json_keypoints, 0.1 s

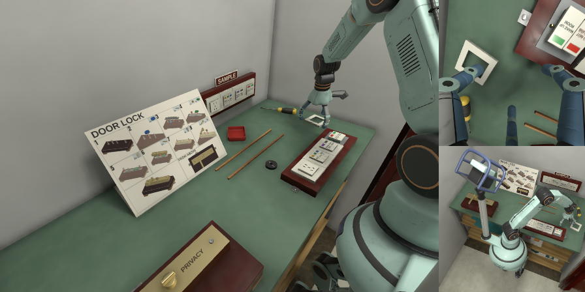R 395 -354 74, 0 -13 -99, -2 99 -13, 109, tips 0 -62 147, 55 32 147, -53 31 147. Base. Camera 27 482 547, 65 -47 -60, -63 -78 -6
{"arm": {"points": [395.3, -338.9, 193.4, 396.2, -417.9, 82.6, 393.5, -290.3, 66.2], "thumb": [0.0, -61.7, 146.8], "index": [54.9, 32.2, 146.6], "middle": [-53.4, 30.7, 146.9]}, "base": [0.0, 0.0, 0.000]}

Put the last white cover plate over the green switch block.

{"arm": {"points": [415.6, -375.4, 193.3, 414.2, -449.5, 79.1, 416.1, -321.4, 68.4], "thumb": [0.0, -61.9, 146.8], "index": [53.9, 31.1, 146.6], "middle": [-53.7, 31.0, 146.9]}, "base": [0.0, 0.1, 0.000]}
